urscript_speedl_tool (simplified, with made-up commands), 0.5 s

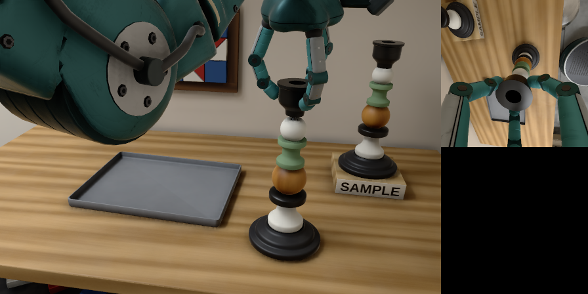R 107 147 531, 6 98 17, -72 17 -68, 44, tips 0 -30 152, 27 16 152, -26 15 152. Base. Camera 1249, 0 40 92, 100 -1 0

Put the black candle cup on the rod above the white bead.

speedl(in_tool([0.000, 0.000, 0.001, 0.00, 0.00, 0.00]), a=5)
rq_move(205)
set_thumb([0.000, 0.000, 0.000])
set_index([0.000, 0.000, 0.000])
set_middle([0.000, 0.000, 0.000])
set_base([0.000, 0.000, 0.000])
